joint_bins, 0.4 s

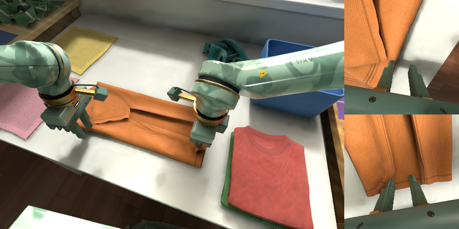R joints 112 16 -108 115 -121 88 -8, 423 -23 30, 4 0 -100, 99 -12 4, 28. L joints 112 72 -110 134 116 -97 3, 378 297 33, -12 1 -99, -99 -4 12, 27. Torso joints 171. Base. Head 12 57. Camera 215 14 447, 53 11 -84, 20 -98 0

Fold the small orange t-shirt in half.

144 132 143 130 152 142 115 64 151 127 138 134 163 105 143 68 128 128 128 128 128 128
